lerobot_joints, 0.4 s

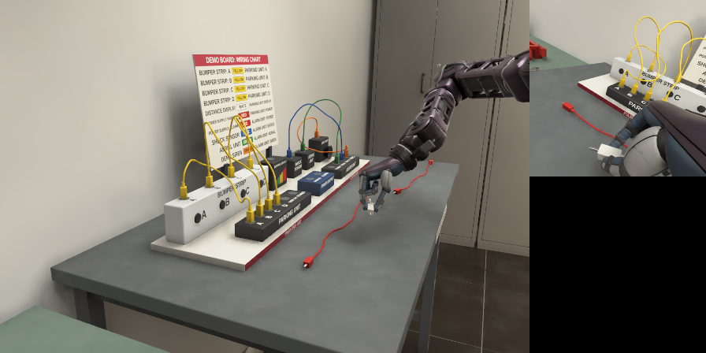R joints 51 87 -87 139 8 -45 112, 389 -231 84, 22 38 -90, 95 -28 11, 2, tips 13 29 105, 14 50 106, 5 37 53, -8 36 47, -18 35 43. Torso joints 671. Base. Camera 678 664 396, -6 -96 -26, -100 7 -1
{"j1.pos": 51.5, "j2.pos": 86.8, "j3.pos": -87.1, "j4.pos": 138.8, "j5.pos": 7.8, "j6.pos": -44.5, "j7.pos": 112.2, "grip.pos": 2, "thumb_x.pos": 13.1, "thumb_y.pos": 29.1, "thumb_z.pos": 104.5, "index_x.pos": 13.7, "index_y.pos": 49.7, "index_z.pos": 105.6, "middle_x.pos": 5.0, "middle_y.pos": 37.4, "middle_z.pos": 53.1, "ring_x.pos": -8.0, "ring_y.pos": 35.5, "ring_z.pos": 47.4, "little_x.pos": -18.2, "little_y.pos": 34.7, "little_z.pos": 43.0, "t1.pos": 671.4, "forward.pos": 0.0, "left.pos": 0.0, "turn_left.pos": 0.0}

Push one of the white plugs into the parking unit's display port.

{"j1.pos": 56.6, "j2.pos": 90.0, "j3.pos": -82.1, "j4.pos": 136.8, "j5.pos": 20.5, "j6.pos": -41.3, "j7.pos": 86.9, "grip.pos": 0, "thumb_x.pos": 14.2, "thumb_y.pos": 38.1, "thumb_z.pos": 101.5, "index_x.pos": 15.0, "index_y.pos": 40.4, "index_z.pos": 102.6, "middle_x.pos": 4.9, "middle_y.pos": 37.4, "middle_z.pos": 53.0, "ring_x.pos": -8.1, "ring_y.pos": 34.9, "ring_z.pos": 47.7, "little_x.pos": -17.7, "little_y.pos": 34.0, "little_z.pos": 43.8, "t1.pos": 671.4, "forward.pos": 0.1, "left.pos": -0.2, "turn_left.pos": 0.0}
